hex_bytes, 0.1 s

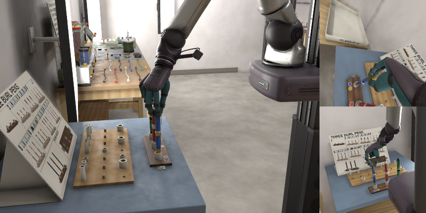R -9 342 965, -1 100 -1, -53 -1 -85, 5, tips 15 37 124, 24 56 125, 6 59 125, -10 43 56, -22 41 51. Base. Camera 514, 0 32 95, 100 1 0

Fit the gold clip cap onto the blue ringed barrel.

7FA80381B7FF7FF7DEFFF800800800800800800800800800800800800800800800800800800
